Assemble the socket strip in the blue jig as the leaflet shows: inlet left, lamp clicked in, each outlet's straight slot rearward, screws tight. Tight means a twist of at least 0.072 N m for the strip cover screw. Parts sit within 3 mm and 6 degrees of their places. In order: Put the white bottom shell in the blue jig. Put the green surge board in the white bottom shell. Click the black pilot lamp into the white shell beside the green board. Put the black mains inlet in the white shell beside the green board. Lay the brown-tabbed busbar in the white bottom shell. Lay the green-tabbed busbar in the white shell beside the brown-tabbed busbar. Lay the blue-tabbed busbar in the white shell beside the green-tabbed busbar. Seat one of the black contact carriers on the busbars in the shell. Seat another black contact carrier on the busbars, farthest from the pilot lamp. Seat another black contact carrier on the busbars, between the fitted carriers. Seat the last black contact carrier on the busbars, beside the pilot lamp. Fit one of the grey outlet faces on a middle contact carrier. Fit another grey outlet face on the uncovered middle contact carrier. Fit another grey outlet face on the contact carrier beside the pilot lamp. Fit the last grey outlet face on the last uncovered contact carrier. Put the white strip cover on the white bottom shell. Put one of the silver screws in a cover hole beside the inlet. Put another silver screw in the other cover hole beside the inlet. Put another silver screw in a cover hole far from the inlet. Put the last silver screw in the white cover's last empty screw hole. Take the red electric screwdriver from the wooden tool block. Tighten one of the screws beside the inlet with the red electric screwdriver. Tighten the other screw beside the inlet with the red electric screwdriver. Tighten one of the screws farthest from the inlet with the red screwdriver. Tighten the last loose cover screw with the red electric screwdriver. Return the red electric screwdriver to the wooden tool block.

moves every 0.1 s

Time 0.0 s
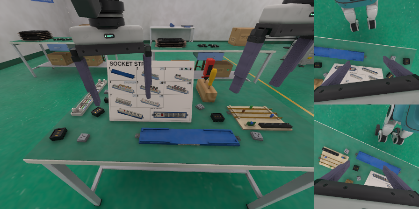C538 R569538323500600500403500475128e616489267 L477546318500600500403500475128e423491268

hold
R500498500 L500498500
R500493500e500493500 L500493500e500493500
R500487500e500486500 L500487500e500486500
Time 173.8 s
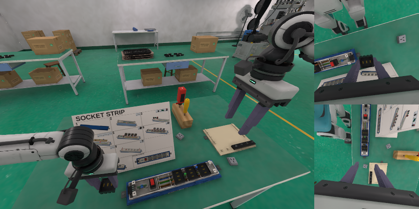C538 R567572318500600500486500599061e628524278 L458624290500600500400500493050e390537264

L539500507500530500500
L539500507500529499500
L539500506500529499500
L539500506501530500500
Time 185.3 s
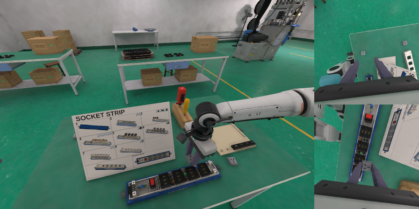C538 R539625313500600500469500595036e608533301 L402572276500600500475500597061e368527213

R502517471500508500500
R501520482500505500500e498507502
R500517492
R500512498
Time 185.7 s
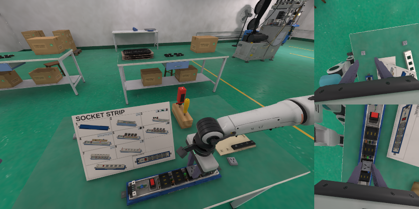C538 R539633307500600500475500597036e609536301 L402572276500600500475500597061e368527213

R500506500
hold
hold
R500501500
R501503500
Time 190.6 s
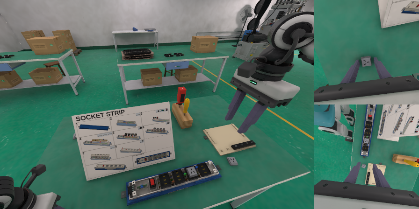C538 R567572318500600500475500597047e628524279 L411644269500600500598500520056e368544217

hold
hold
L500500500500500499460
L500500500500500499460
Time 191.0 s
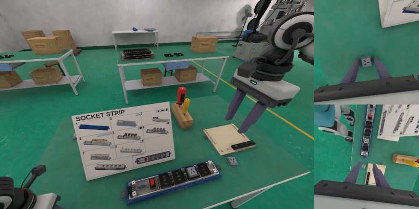C538 R567572318500600500475500597047e627524279 L411645269501600500598500520056e368544217

L499500500500500500460
hold
L500500500500500500460
L500500500500500500490
L500500500500500500490
L500500500500500500490
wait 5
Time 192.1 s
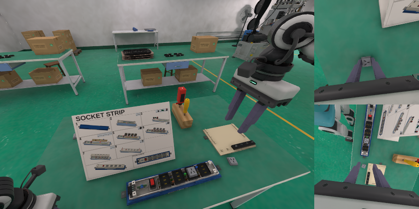C538 R567572318500600500475500597047e628524279 L411645269500600500598500520037e368544217

L500497500
L500493500
L500486500
L500478500
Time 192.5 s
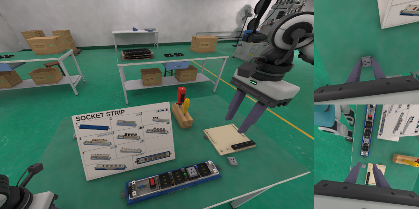C538 R567572318500600500475500597047e628524279 L411640269500600500598500520037e368543215

L501470500500500500500
L500468500
L500474500
L500483500
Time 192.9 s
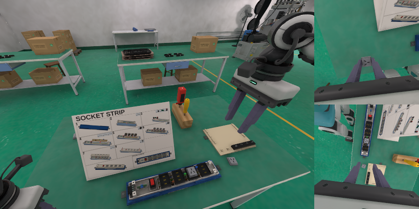C538 R567572318500600500475500597047e627524279 L411628269500600501598500520037e367540211

L500492500
L500497500
hold
hold
B500500499
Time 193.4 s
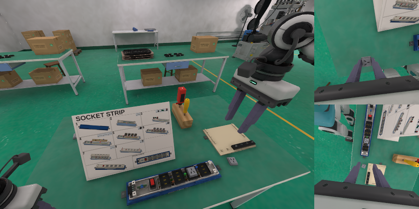C538 R567572318500600500475500597047e628524279 L411626269500600500598500520037e367540210

B500500492
B500500477
R501498500 L500498500 B500500461
R502498500 L501498501 B500500448
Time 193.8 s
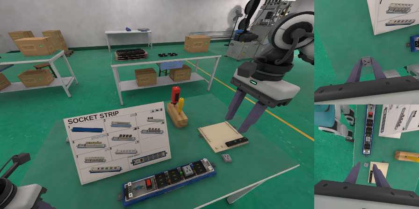C538 R567571318500600500475500597047e628524279 L411626269500600500598499520037e367540210

B500500438
R501500499 B500500432
B500500431
B500500435
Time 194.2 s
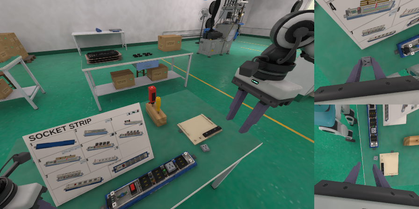C538 R567571318499600500475500597047e628525278 L411626269500600500598500520037e367540211

B500500442
B500500453
R499500501 B500500467
B500500483
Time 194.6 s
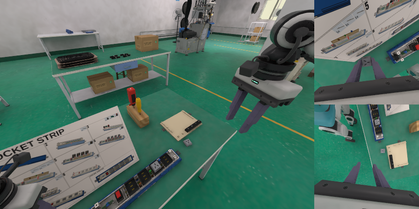C538 R567571318499600500475500597047e628525278 L411626269500600500598500520037e367540211

R498502501 L499502499
hold
hold
hold
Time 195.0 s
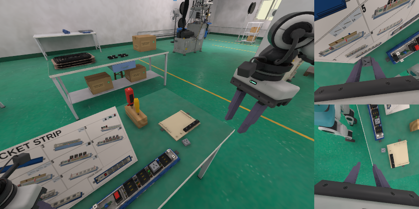C538 R567572318500600500475500597047e628524279 L411626269500600500598500520037e367540210

L501499500500499500500
L506498503500495500500
L513498506500490500500
L523499510500483500500
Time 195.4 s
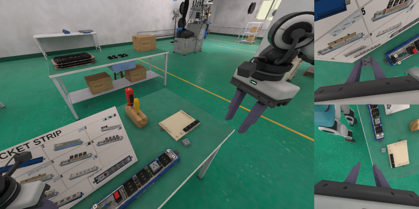C538 R567572318500600500475500597047e628524279 L414626270500600500596500528037e367540213

L532500514500476500500
L538501516500471500500
L540501517500469500500
L540501517500469499500
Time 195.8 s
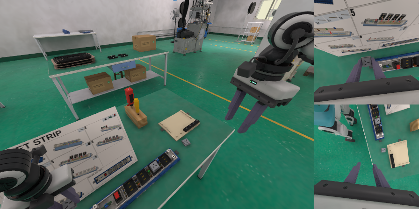C538 R567572318500600500475500597047e627524279 L429626277500600500577500564037e371542232

L539500517500469499500e519505544
L540500517500469500500e522504544
L540500518500469500500e525506542
L540501518500468500500e527508538
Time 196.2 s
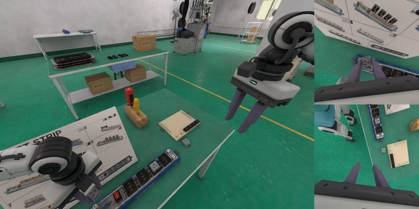C538 R567572318500600500475500597047e627524279 L447626285500600500540501592037e381545252

L540500517501468500500e529508535
L540500517501469499500
L540501517500469499500
L540501517500469500500
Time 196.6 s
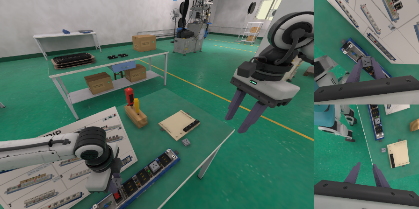C538 R567572318500600500475500597047e627524279 L464627292500600499493501600037e394549267

L540500517500469500500
L538501517501470500500
L535503516501472500500
L528508512501478500500e527506512
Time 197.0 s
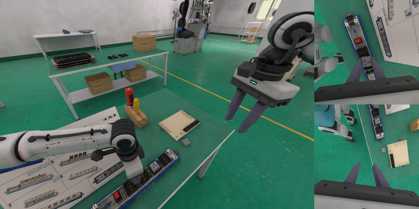C538 R567572318500600500475500597047e627524279 L479627299499600499454500589037e410553277

L519512508501485499500
L509513504501492499500
L503511502
L500506500
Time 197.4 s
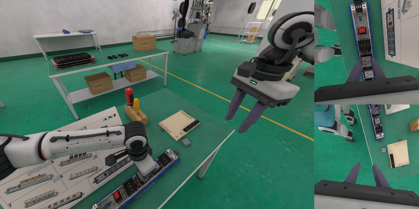C538 R567572318500600500475500597047e628524279 L486632302500600500438500578037e415556279

L499502500
hold
L500500500
hold
L500502500
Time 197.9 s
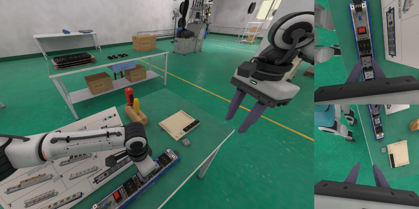C538 R567572318500600500475500597047e627524279 L486633302500600500438500578037e415556279

L500504500499500500500
L500505500
L500505500
L500505500
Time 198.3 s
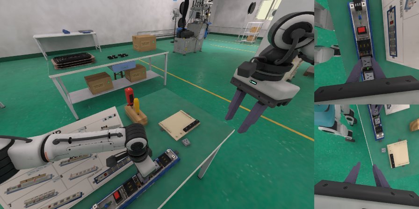C538 R567572318500600500475500597047e627524279 L486635302500600499438501578037e415557278

L500505500
hold
hold
L500501500500500500511
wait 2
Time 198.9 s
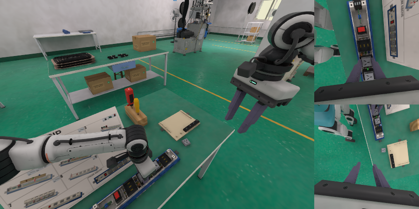C538 R567572318500600500475500597047e627524279 L486636302500600500438500578037e416558278

hold
hold
hold
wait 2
L500496500
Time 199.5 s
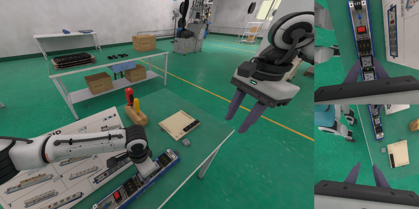C538 R567572318500600500475500597047e627524279 L486636302500600500438500578048e416558278

L499490500
L496481500500499500500
L490474500500497500508
L479470500500493500500
